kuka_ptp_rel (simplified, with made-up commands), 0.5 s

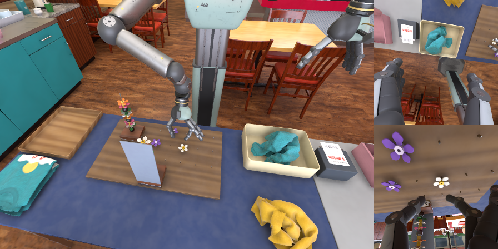R joints 69 32 -106 103 -53 -50 67, 525 -125 90, 47 -2 -88, 10 99 3, 42, tips 0 -31 145, 23 102 129, 0 29 147, -23 103 129. L joints -23 137 23 115 -62 34 -127, 468 355 439, 0 0 -100, 0 -100 0, 126, tips 0 76 145, 23 -74 147, 0 -74 147, -23 -74 147. Torso joints 887. Base. Camera 1045 -38 718, -69 -7 -72, -10 99 0

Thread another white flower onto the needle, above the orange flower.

R: PTP_REL {A1 -3.48, A2 -5.62, A3 1.88, A4 -5.87, A5 -2.87, A6 -2.12, A7 5.86}
R: GRIP(42.2)
